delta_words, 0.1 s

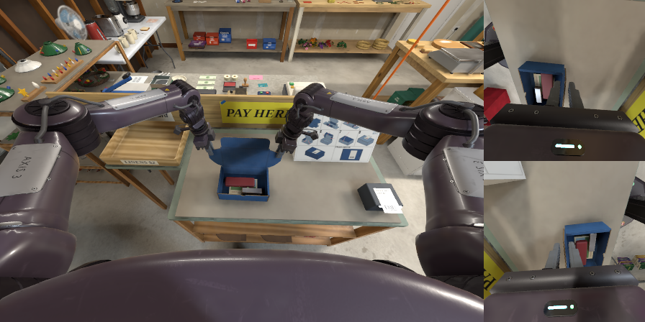R 164 571 436, -17 99 0, -6 -1 -100, 17. L -139 571 451, 17 98 -2, 5 2 100, 16. Base. Head 0 55. Camera 774, 0 82 57, 100 0 0

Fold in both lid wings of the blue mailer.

R near 3 cw 3 close 3 L down 1 near 3 ccw 3 close 3 B500500500
